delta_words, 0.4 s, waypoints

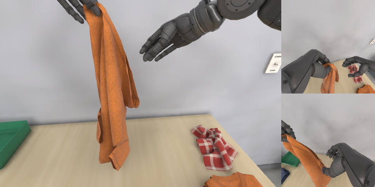R 16 88 384, -72 69 -7, -9 0 100, 42, tips 15 18 125, 21 76 125, 4 76 125, -13 76 122, -28 78 110. L -102 -11 370, 61 79 6, 10 0 -99, 0, tips 15 -47 121, 20 -60 126, 4 -56 124, -12 -53 121, -28 -54 109. Base. Head -6 26. Camera 591, 0 49 87, 100 -1 0

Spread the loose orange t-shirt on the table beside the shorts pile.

R right 62 near 7 tipnear 1 cw 1 tipleft 11 open 11t500492500i500507500m500507500r500508500l501508500 L right 1 tipaway 0t503480490i499518493m500505498r500500500l500500500 B499500500
